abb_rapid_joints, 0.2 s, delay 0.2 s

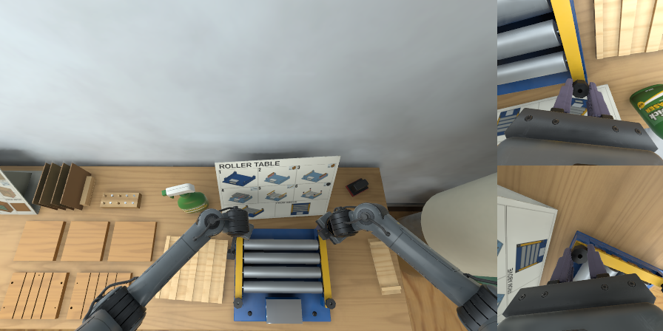R joints 12 43 -51 88 -54 -44 -26, 317 -276 88, 0 0 -100, -81 -58 0, 29. L joints 7 10 -44 79 -42 -72 62, 318 35 88, 0 0 -100, 38 92 0, 29. Torso joints 752. Base. Head 0 69. Camera 216 0 1010, 36 0 -93, 0 -100 0
T_ROB_R: MoveAbsJ [12.0,43.1,-50.8,87.8,-54.4,-44.4,-26.0], vmax, fine, tool0;
T_ROB_R: g_MoveTo 29.0;
T_ROB_L: MoveAbsJ [7.1,9.6,-44.3,78.6,-42.4,-72.4,62.3], vmax, fine, tool0;
T_ROB_L: g_MoveTo 29.2;
Set_torso [752.5];
Set_base [0.0,0.0,0.0];
Set_head [0.1,68.7];

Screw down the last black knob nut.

T_ROB_R: MoveAbsJ [6.0,40.0,-40.8,87.6,-55.7,-48.0,1.6], vmax, fine, tool0;
T_ROB_R: g_MoveTo 19.8;
T_ROB_L: MoveAbsJ [14.3,11.9,-52.8,76.1,-53.0,-66.5,44.6], vmax, fine, tool0;
T_ROB_L: g_MoveTo 19.8;
